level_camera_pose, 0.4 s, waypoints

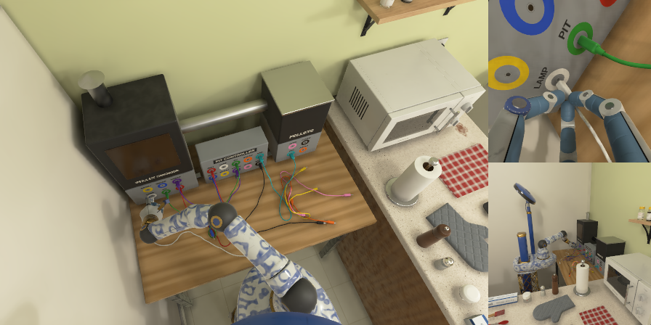R -429 1277 510, -25 65 72, 20 76 -62, 4, tips 0 -16 146, 8 3 146, -6 1 145. Base. Camera 1335, -1 87 49, 100 1 0
R393819378475565572520576438004t500500500i500500500m500500500 B500500500

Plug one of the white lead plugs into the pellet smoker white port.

R393820379475565572520576438024i472493480m530497479
